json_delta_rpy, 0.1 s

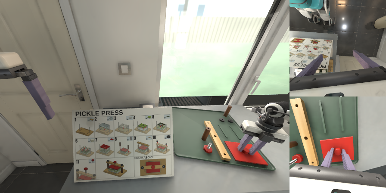R 485 -506 27, 0 0 -100, -38 -92 0, 34. L 361 356 331, 0 0 -100, -29 96 0, 128. Base. Camera 160 3 525, 86 3 -51, 3 -100 0

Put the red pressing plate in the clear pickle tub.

{"right": {"grip": 0.17}}
